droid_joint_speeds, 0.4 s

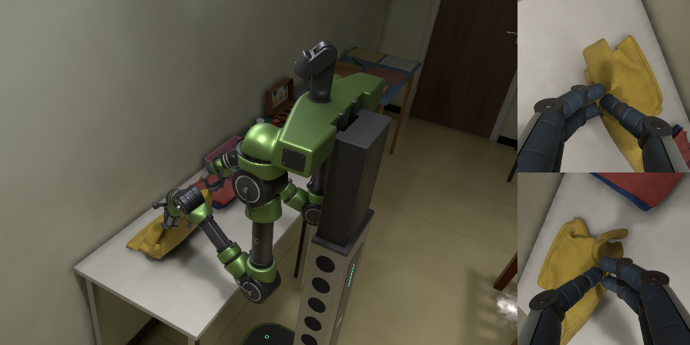R joints -13 -10 138 14 -71 152, 474 -118 207, 36 0 -93, -73 -63 -28, 0, tips 0 -9 145, 12 3 146, -12 3 146. L joints -5 -11 139 19 -72 147, 475 156 207, 37 0 -93, 75 -60 30, 0, tips 0 5 145, 12 -7 147, -12 -8 146. Torso joints 629. Base. Camera -407 1178 1328, 38 -74 -55, -86 -50 8

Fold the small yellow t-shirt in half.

[-0.06, -0.34, 0.02, 0.02, 0.23, -0.05, 1.00, 0.000, 0.000, 0.000, 0.000, 0.000, 0.000, 0.000, 0.000, 0.000, -0.01, -0.33, 0.02, 0.08, 0.18, -0.14, 1.00, 0.000, 0.000, 0.000, 0.000, 0.000, 0.000, 0.000, 0.000, 0.000, 0.000, 0.000, 0.000, 0.000]
